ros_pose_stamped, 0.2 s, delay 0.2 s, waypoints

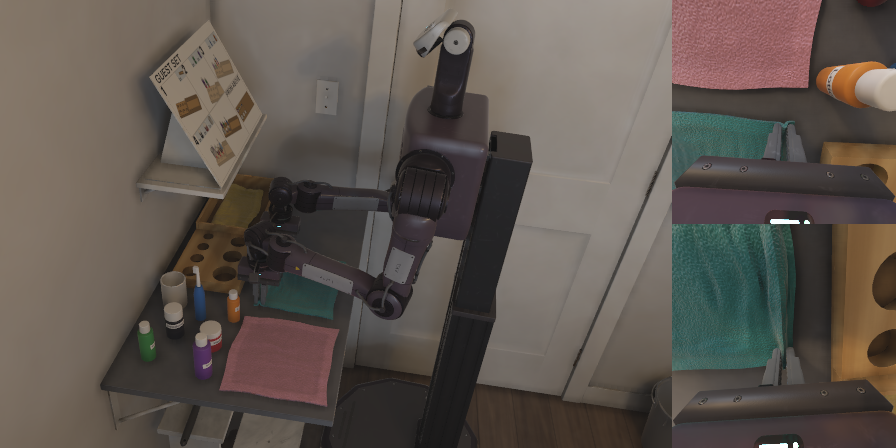R 460 -105 19, 0 1 -100, 100 3 0, 7. L 451 114 19, 0 0 -100, 100 4 0, 7. Base. Camera 73 1323 1160, 13 -81 -57, -98 -20 7
right_pose: {position: {x: 0.4602, y: -0.1049, z: 0.0187}, orientation: {x: -0.696, y: -0.718, z: -0.002, w: 0.001}}
right_gripper: {position: 0.0066}
left_pose: {position: {x: 0.4509, y: 0.1144, z: 0.0188}, orientation: {x: 0.694, y: 0.720, z: 0.000, w: 0.000}}
left_gripper: {position: 0.0067}
base: {forward: 0.0000, left: 0.0000, turn_left: 0.000}

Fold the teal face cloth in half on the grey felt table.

right_pose: {position: {x: 0.4559, y: -0.1050, z: 0.0432}, orientation: {x: -0.695, y: -0.719, z: -0.004, w: -0.004}}
right_gripper: {position: 0.0077}
left_pose: {position: {x: 0.4425, y: 0.1153, z: 0.0424}, orientation: {x: 0.696, y: 0.718, z: 0.005, w: 0.003}}
left_gripper: {position: 0.0018}
base: {forward: -0.0002, left: -0.0002, turn_left: 0.000}
